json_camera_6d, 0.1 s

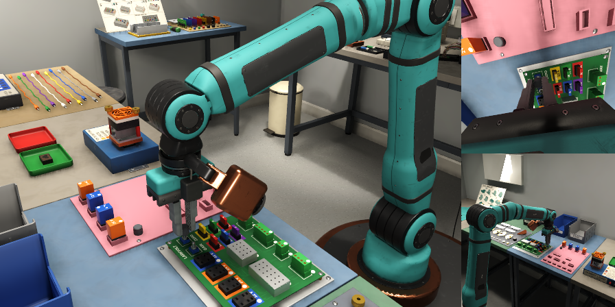R -84 131 776, 0 89 45, 82 -26 51, 16. Camera 512, 0 -89 -45
{"arm": {"position": [-0.084, 0.131, 0.776], "rotation": [-0.575, -0.369, 0.730, 0.818, -0.256, 0.515], "gripper": 0.016}}

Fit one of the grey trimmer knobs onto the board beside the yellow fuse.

{"arm": {"position": [-0.085, 0.140, 0.781], "rotation": [-0.575, -0.369, 0.730, 0.818, -0.255, 0.515], "gripper": 0.000}}
